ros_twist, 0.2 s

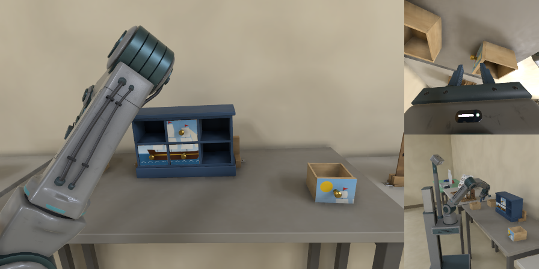R 435 289 112, -21 48 -85, -73 -66 -20, 39. Base. Camera -103 -377 416, 88 36 -30, 36 -93 -5

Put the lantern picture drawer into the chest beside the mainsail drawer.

twist: {linear: {x: -0.027, y: -0.006, z: -0.010}, angular: {x: -0.07, y: 0.24, z: -0.36}}
gripper: {position: 0.039}
cmd_vel: {linear: {x: 0.000, y: 0.000}, angular: {z: 0.00}}
